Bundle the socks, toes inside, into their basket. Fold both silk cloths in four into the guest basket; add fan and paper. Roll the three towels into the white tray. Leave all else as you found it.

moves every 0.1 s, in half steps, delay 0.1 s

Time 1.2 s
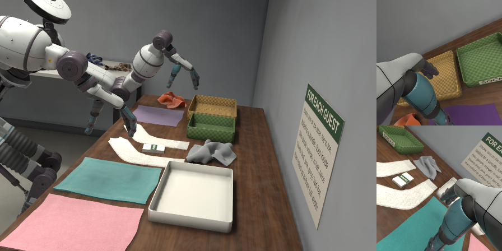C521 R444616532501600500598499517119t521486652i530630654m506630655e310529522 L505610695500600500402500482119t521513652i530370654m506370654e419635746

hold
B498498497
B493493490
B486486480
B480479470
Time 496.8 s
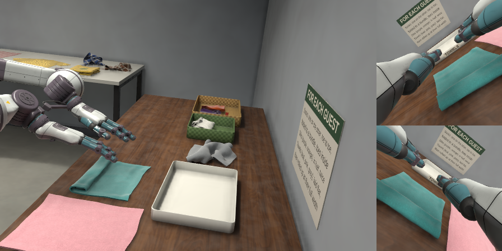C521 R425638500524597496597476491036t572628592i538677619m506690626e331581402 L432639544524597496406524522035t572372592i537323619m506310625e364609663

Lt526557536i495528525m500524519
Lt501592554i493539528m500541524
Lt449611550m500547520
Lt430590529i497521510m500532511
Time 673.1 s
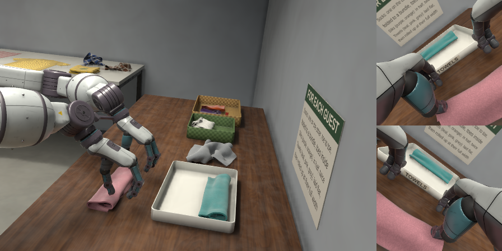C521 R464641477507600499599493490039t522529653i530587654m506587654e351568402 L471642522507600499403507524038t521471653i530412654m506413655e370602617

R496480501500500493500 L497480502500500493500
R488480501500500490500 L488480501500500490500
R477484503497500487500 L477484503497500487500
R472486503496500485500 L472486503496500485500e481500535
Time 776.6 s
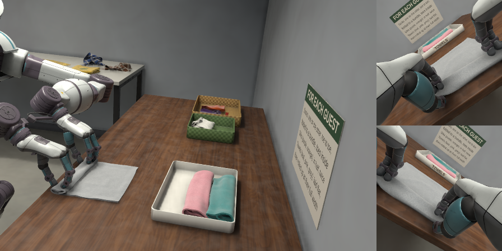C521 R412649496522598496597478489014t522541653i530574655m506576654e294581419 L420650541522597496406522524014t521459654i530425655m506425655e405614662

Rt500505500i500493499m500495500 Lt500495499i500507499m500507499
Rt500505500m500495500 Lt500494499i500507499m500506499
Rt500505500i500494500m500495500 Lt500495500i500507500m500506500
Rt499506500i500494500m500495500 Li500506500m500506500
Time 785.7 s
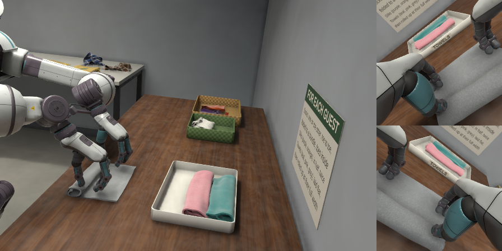C521 R437645492496600501599504489032t521532653i529584655m506584654e320573426 L445646536496600500403496525033t521469653i530415655m506416654e408609657

L500498500
hold
R498500501
hold
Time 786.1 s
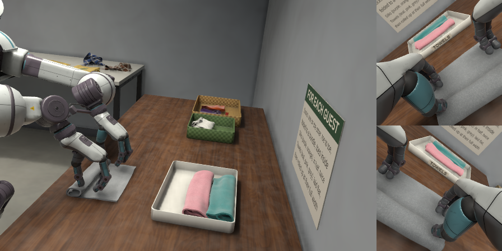C521 R437645491496600501599504489032t521532653i529584655m506584654e320574426 L445646536496600500403496525033t521469653i530415655m506416654e408609657

hold
hold
R500480500499500496500 L500480500500500497500
R497462500498500491500 L497462500500500490500
R486464501498500484500 L484462502498500484500
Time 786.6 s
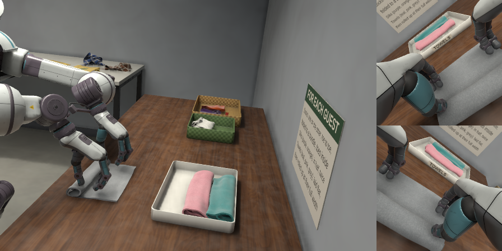C521 R437643491498600500599502489032t521532653i529584655m506584654e320573426 L446644536498600500403498525033t521469653i530415655m506416654e408608657

R472482506497500480500e458504484 L469482506497500480500
R463494508496500475500e448510482 L463494508496500478500
R462494509496500475500 L462496506496500475500e497500520
R459502506496500478500 L460504508497500477500
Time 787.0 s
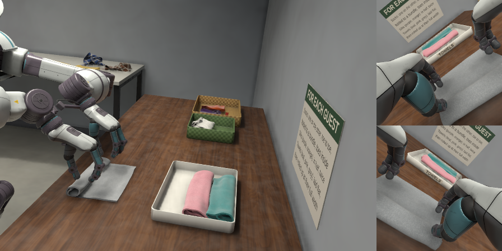C521 R432639492513599498599487489032t521532653i529584655m506584654e312574423 L440639537512599497404513525033t521468653i530415655m506416654e408607659

R458506507496500478500 L459506506496500478500
R456512508496500478500 L455514507497500480500
R459510509497500480500 L459510506497500480500
R474506505499500488500 L472506503e498504501
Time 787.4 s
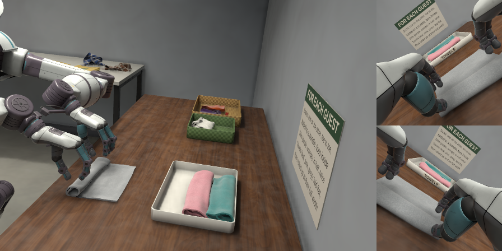C521 R424640494528596495595471490032t521532653i529584655m506584654e301578420 L432641539528596494407529524033t521468653i530415655m506416654e407609662

R488504501499500496500 L491504502499500496500e500496500
hold
L503502500
hold
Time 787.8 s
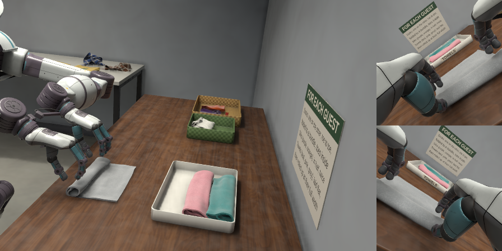C521 R422640494532595494594468490032t521532653i529584655m506584654e298580420 L430641539532595494408532524033t521468653i530415655m506416654e406610663

R500500500
R500506500 L500504500
R500514500 L500514500
R500522500 L500522500
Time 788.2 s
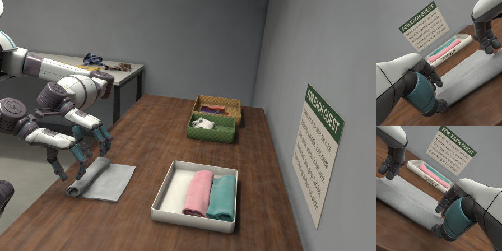C521 R422642494532595494594468490032t521532653i529584655m506584654e298580420 L430642539532595494408532524033t521468653i530415655m506416654e406610663

R500524500 L500524500
R500526500 L500526500
R500528500 L500530500
R500526500 L501526502
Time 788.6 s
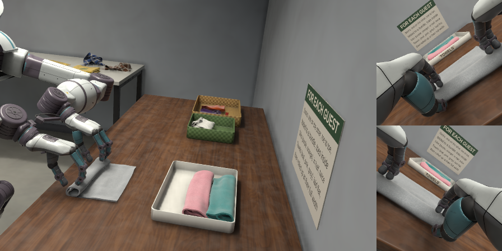C521 R422647494532595494594468490032t521532653i529584655m506584654e299582420 L430647539532595494408532524033t521468653i530415655m506416654e405614663

hold
hold
L502502499
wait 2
L500502500
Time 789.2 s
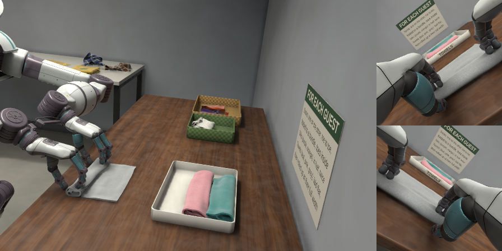C521 R422648494532595494594468490032t521532653i529584655m506584654e299583420 L430649539532595494408532524032t521468653i530415655m506416654e405615663

R503502500t501499500
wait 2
Lt501501500
hold
Rt501502500i500497500m500499500 Lt500498500i500502500m500501500
R503500500t500505500i500494500m500495500 Lt500496500i500506500m500505500
R504500499 L504500499e503492498
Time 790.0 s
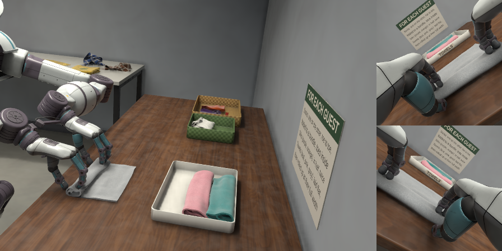C521 R422649494532595494594468490029t522533653i529582655m506583654e299583420 L430649539532595494408532524029t521466653i530417655m506417654e405615663

R504500499t500504500i500494500m500495500 Lt500496500i500506500m500505500
Rt500504500i500494500m500495500 L504498499t500497500i500506500m500505500
R503498500t500504500i500494500m500495500 L504498499t500497500i500506500m500505500
R504498499t500504500i500493500m500495500 Lt500497500i500506499m500505500
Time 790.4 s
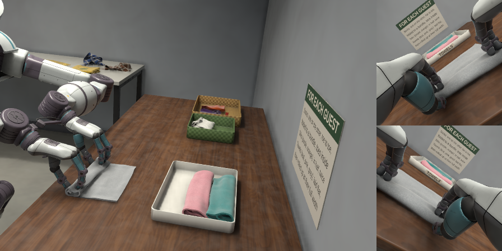C521 R423648494532595494594468490017t522539653i529575655m506577654e300583420 L431649539532595494408532524018t521462653i530425655m506424654e405614663

R504500499t500504500i500493500m500495500 L504500499t500496500i500507499m500505500
R504500499t500505500i500493499m500495500 Lt500496500i500506500m500505500
Rt500505500i500492499m500495500 L504500499t500496500m500505500
R502500499t500506500i500492499m500495500 Lt500495500i500506500m500506500
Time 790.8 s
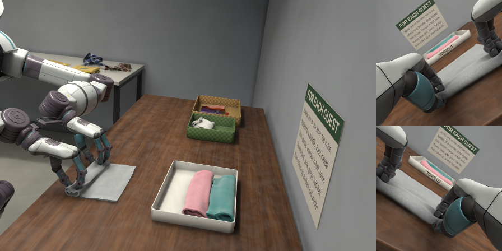C521 R424648494532595494594468490008t522542654i530569655m506571655e300583420 L432649539532595494408532524010t522460653i530430655m506429655e405614663

R502500499t500507499m500494499 L503500500t500494500i500507500m500506500
Rt500503499i500497499m500494500e504494502 Lt500496499i500508499m500506499
Rm500494500 Lt500498499i500508498m500507499
Rm500494500 Li500505499m500507499
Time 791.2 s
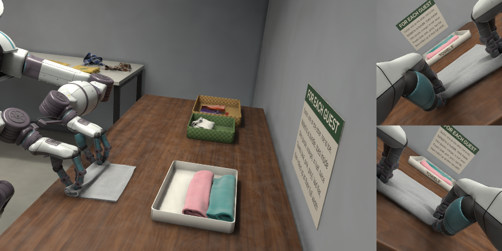C521 R424648494532595494594468490006t522541655i530567656m505567655e300582420 L432649539532595494408532524007t522461654i530434656m505433655e405614663

R500504500t500508498i500495498m500498498 Lt500489498i500507498m500503499
Rt500513497i500492498m501498498 Lt500483496i500510496m501503497
Rt501518495i500489496m501497497 Lt501479495i499512496m501504497
Rt501518495i499488496m501495498
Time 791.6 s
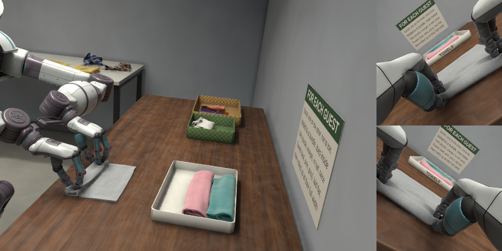C521 R424648494532595494594468490003t522542654i530566656m506566655e301582420 L432649539532595494408532524005t522460654i530435656m506435655e405614663

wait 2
Lt501481494m500506497
Rt501518495 Li500513495
R502500499501500502500i500488496 L502500499501500502500
R504498499502500509500 L504496499503500508500
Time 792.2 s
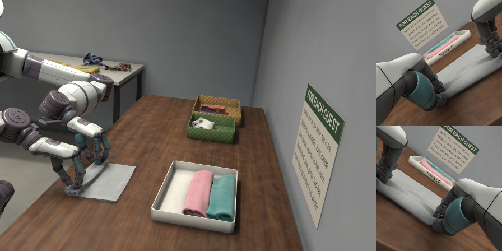C521 R424648494532595494594468490002t522543654i530566656m506565655e301582420 L432649539531595494408532524004t523459654i531435656m505435655e405614663

R508492497502500516500m500494497 L509492498504500515500
R510490497503500520500 L510490497503500520500
R513488497503500520500t500519494 L510488497504500522500i498513495
R512488499504500522500 L509488498504500522500e505482494
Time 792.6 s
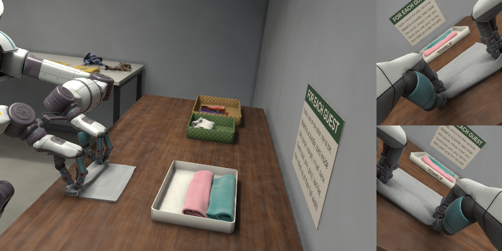C521 R425647494521598496597478489002t522542655i530565655m506565655e303580421 L433647539521598496405522524004t523459654i531435656m505436654e406613662

R510486497504500522500i499488496 L510488497503500520500
R510488497504500522500 L512488499501500522500
R515490496504500522500 L514488499501500522500
R518490497506500521500 L517488499501500522500
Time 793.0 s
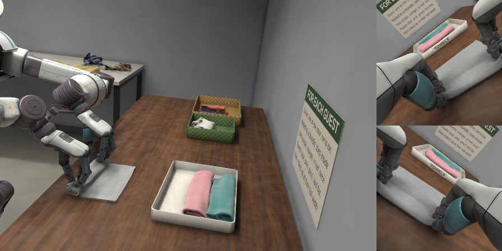C521 R427644493504600500599496489001t522542655i531564655m506564654e310575423 L435645538504600498403505525003t522460654i530435655m505436654e407609660

R516490498506500521500 L516490498501500522500
R515490496506500521500e531478511 L516490498501500522500
R515490496506500521500 L516490498501502522500
R518492497506500521500 L516492498501502522500
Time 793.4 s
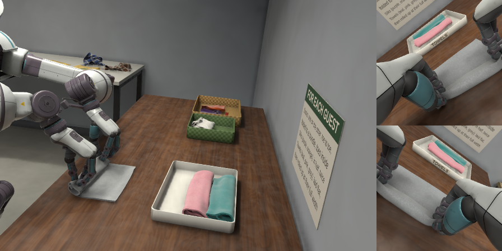C521 R429643493492600504599509489001t522542655i531563655m506564654e315573424 L437643538491600500403491525003t522460654i530436655m505436654e407609658

R518496497506498521500 L518496497501500522500
R518498497506498521500 L520498497500500520500
R518498497506500521500 L520498497500500520500e505492486
R518498497506500521500 L519498498501500522500
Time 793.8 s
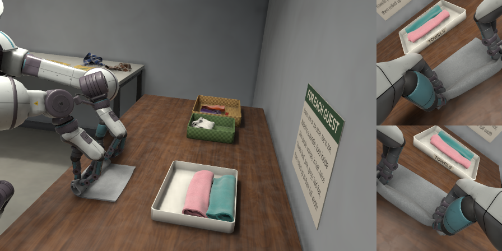C521 R433642493476597509596525491001t522542655i531563655m506564654e324570428 L441642537475597501406475525003t522460654i530436655m505436654e408608655

R519500495506498521500e542488518 L518498497501502522500
R524504495507498522500 L520504497501502524500
R525508493508498524500 L523508497499502526500
R525512493509498526500 L526512498498502527500
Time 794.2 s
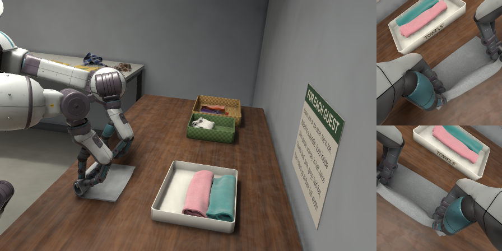C521 R436642492461591513591540494000t522542655i531563655m506563654e332569432 L444642537458591502412459526003t522460654i530436655m505437654e409607650

R525512493508498524500 L525512496499502526500
R522512496506500521500 L523512497500500520500
R518514497504500515500 L519514495499500516500
R518512497504498512500 L519514498500500513500
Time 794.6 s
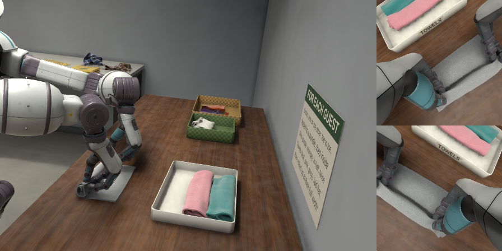C521 R440644491448583518584554497000t522542655i531563655m506563654e342571438 L448645536445583502420446527003t522460654i530436655m505437654e409608644

R515512496503498510500 L516514498499502511500
R510510497
L504504502500500503500
R500498500500500500500
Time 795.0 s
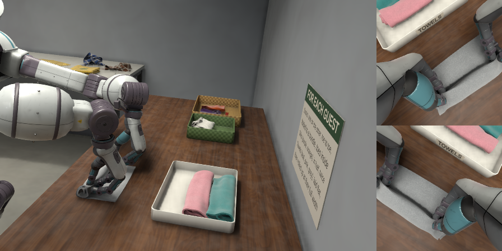C521 R442646490443580519582558498000t522542655i531563655m506563654e345572440 L450647535440580502423442528003t522459654i530436655m505437654e408609641

R498498501
L500500500
hold
L500500500502500499500
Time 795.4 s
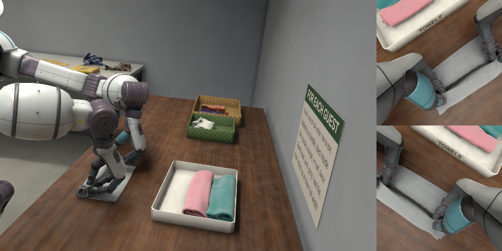C521 R442646491444580519582558498000t522542655i531563655m506563654e345572440 L450646536440580502423442527003t522459654i530436655m505437654e408609641

R500498500500500493500t500513496i499496498m500502500 L502498499501500492500t500487496i500506498m500498500
R502496499496502485500t500500498i499510500m500513501 L502496499499500483500t499499498i500491500m500487501
R502496499494502479500t499490499i499517500m500516501e471486482 L503496500499498478500t499508499i500487499m500479501
R503496500493502478500t499487499i500521499m500515499 L501496502499498478500t499511499i499480499m501482500e501494527
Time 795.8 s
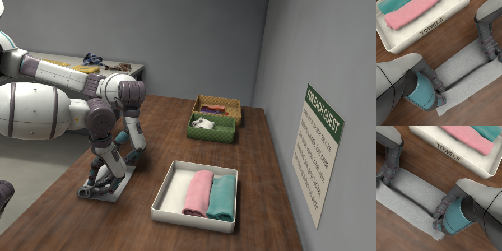C521 R443646490451585517586551496010t522542653i530571655m506573654e342571438 L451646535448586501418450527012t522460653i530429655m505426655e409609644

R503496500494502479500t499487500i500517499m500513500 L502498499499498478500t500512500i499482499m501488500
R503496500494502479500t500494500i500508500m500508500 L503496498500498480500t500505500i500490500m500496500
R504498499494500479500t500499500m500504501 L503498498498498481500i500498500
R504498499493500480500i500499500 L503498498498498481500
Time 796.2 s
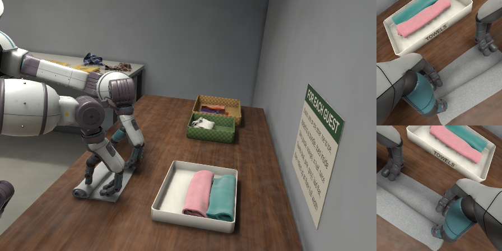C521 R444645490462592514592539493036t521530653i530586655m506585654e338570436 L452646535460592500412461526036t521470653i530413654m506414655e409608647

R504498499494502482500i500499500 L504498499500500480500
R503496500494502482500 L504498499500500480500
R506498501493500480500 L504498499500500480500
R504498499493500480500 L504500499501498479500
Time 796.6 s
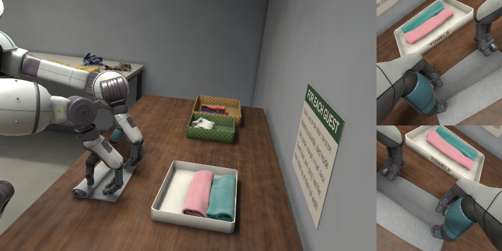C521 R445645490475596510596526491034t521531653i530585655m506585655e334570433 L454645535473596500407474526035t521470653i530415655m506415655e409607650

R504498499493500480500 L506498498501498479500
R506498501491500479500 L505496496501500479500
R504498502491500479500 L503498498501500479500e500490510
R503498500493500480500 L503500498501500479500
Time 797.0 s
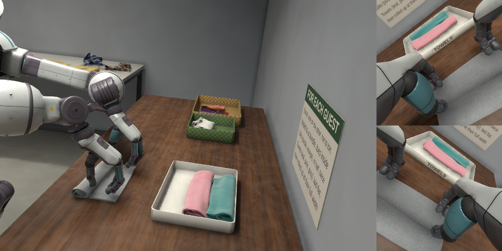C521 R447645490491600503599510490034t521531653i530585655m506585655e329571431 L455645534490599500404490525035t521470653i530415655m506415655e409607652

R503498500495500486500 L503498500501500484500
hold
hold
hold
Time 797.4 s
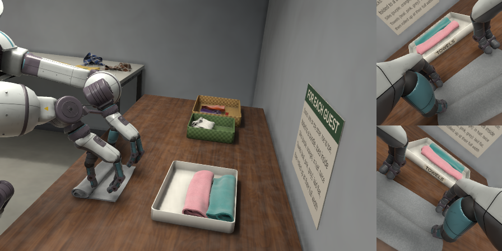C521 R448644490497600501599504489034t521531653i530585655m506585655e328572430 L456645534497600501403497525035t521470653i530415655m506415655e409606653

hold
R499500498
hold
R498502497
hold
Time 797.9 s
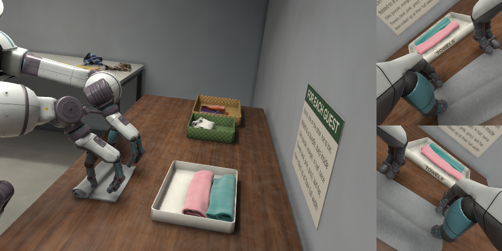C521 R448644490496600501599504489034t521531653i530585655m506585655e327572430 L456645534497600501403496525035t521470653i530415655m506415655e409606653

R499500498
hold
hold
R500488500499502498500t500498500i500501500m500502500 L500488500t500501500i500499500m500499500
R500476500499502496500 L500476500499500496500
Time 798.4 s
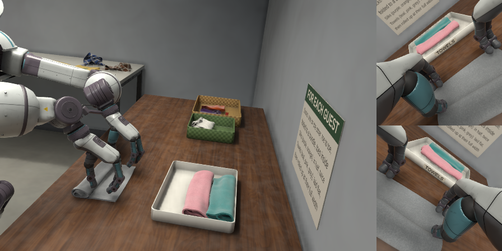C521 R448644489496600501599504489034t521531653i530585655m506585655e327572430 L456645534497600501403496525035t521470653i530415655m506415655e409606653

R501468502499500496500e492486496 L500468500
R497470502501500494500e488486497 L497470500498500494500
R485478504499500488500 L484478502499500488500
R470486503495500481500 L471486505497500480500
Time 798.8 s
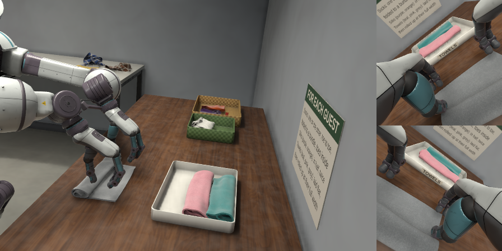C521 R448638489501600500599499489038t521529653i530586655m506587655e324570428 L456639534500600499403501525036t521470653i530414655m506414655e409603654

R459494506495500476500 L459494506497500477500
R458494507496500475500 L458494507496500475500e497504525
R457500510496498475500 L456500508495500476500e495506524
R456506508497498477500 L456508508495500476500e495512519
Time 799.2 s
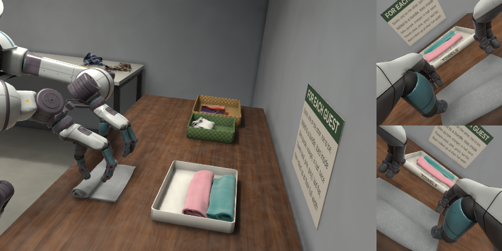C521 R440637490517599497598483489038t521529653i530586655m506587655e313574424 L449637536517598497405518525036t521470653i530414655m506414655e408605659

R456508508497500477500 L456510508497500477500e495514516
R458510507496500478500 L459510506499500478500e496514511
R472506506496500485500 L472506503499500486500e498506507
Le498504501
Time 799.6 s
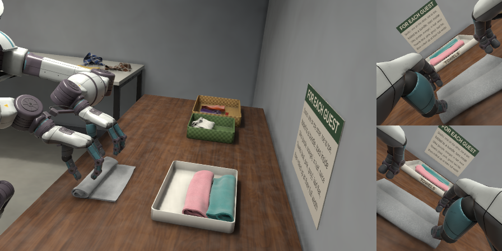C521 R433638492531595494594468490038t521529653i530586655m506587655e305578421 L442638537531595494408532524037t521471653i530414655m506414655e407607662

hold
hold
hold
hold
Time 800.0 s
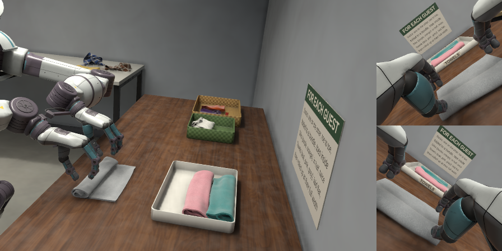C521 R432638492533594493594466490038t521529653i530586655m506587655e304578421 L440639537534594494409534524037t521471653i530414655m506414655e407608662

R498498501
hold
R501500502
hold
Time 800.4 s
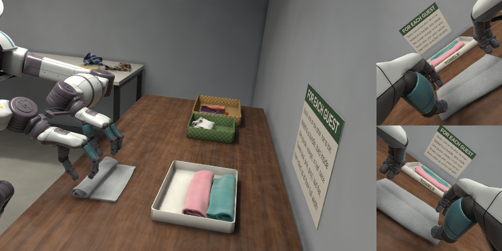C521 R432638492533594494594466490038t521529653i530586655m506587655e304578421 L440639537533594494409534524037t521471653i530414655m506414655e407608662

L499500498
hold
R494502502 L496502501
R487506503501500502500 L487506503500500503500
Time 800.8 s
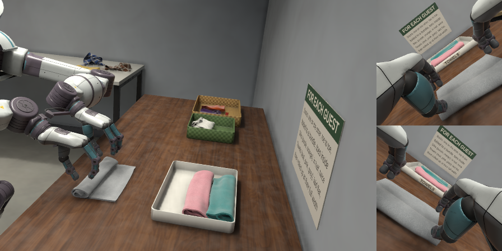C521 R432638492533594494594466490038t521529653i530586655m506587655e304578421 L440639537533594494409534524037t521471653i530414655m506414655e407608662

R480508503 L480510503
R475508504501500502500 L475510504
R477516503 L478516504501500502500
R482528503 L482526503e498510501
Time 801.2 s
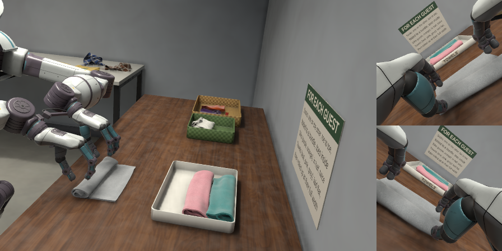C521 R428640493532594494594467490038t521529653i530586655m506587655e301579420 L436640538532594494409533524037t521471653i530414655m506414655e406610662

R490538503 L491538502e497514502
R498542501 L497542500e496518501
R503534500 L502534499
L502518499
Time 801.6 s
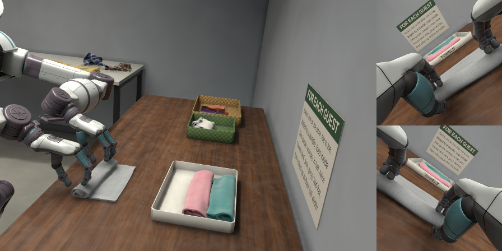C521 R426647494532594494594467490038t521529653i530586655m506587655e302582420 L434648538532595494408532524037t521471653i530414655m506414655e406613663

R500504500
hold
hold
hold
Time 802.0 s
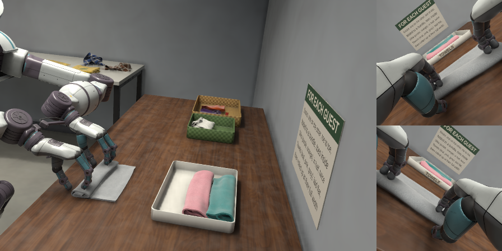C521 R426648494532594494594467490038t521529653i530586655m506587655e302582420 L434649538532595494408532524036t521470653i530414655m506414655e406613663

hold
R502502499 Lt500501500
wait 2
Rt500502500i500498500m500498500 L503502500t500499500i500502500m500502500
R504500499t500505500i500495500m500495500 Lt500496500i500505500m500505500
Ri500495500m500495500 L504500499m500505500
R504500499t500505500i500494500m500495500 L504500499t500496500i500505500m500505500
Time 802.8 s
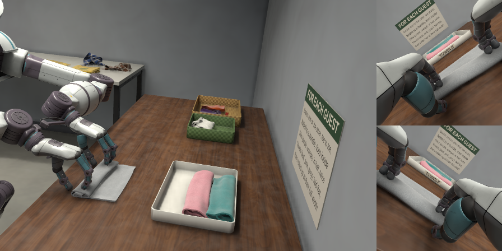C521 R427648493532594494594467490032t521532653i530583655m506584655e302582421 L435649538532595494408532524031t521468653i530417655m506416655e406613663

R504500499t500504500i500494500m500495500 L504500499t500496500i500505500m500505500
Rt500504500i500494500m500495500 L503500500i500505500m500505500
R503500500t500504500i500494500m500494500 L504500499t500497500i500505500m500506500
R503500500t500504500i500494500m500494500 Lt500497500i500505500m500506500
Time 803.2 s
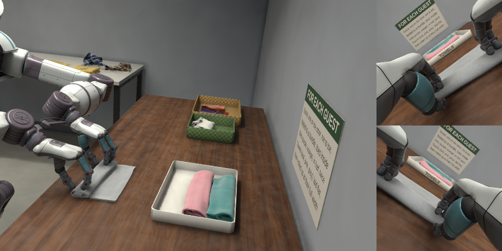C521 R428648493532594494594467490021t521537653i530577655m506579655e303582421 L436649538532595494408532524022t521464653i530422655m506422655e406613663

R504500499t500504500i500494500m500494500e507490502 L504500499t500496500i500505500m500506500
R504500499t500504500i500493499m500494499e507490502 Li500506500m500506500
Rt500505500i500493499m500494499e504496502 L503500500t500496500i500506499m500506499
R502500499t500505500i500493500m500494500 L503500500t500496500i500506499m500507499
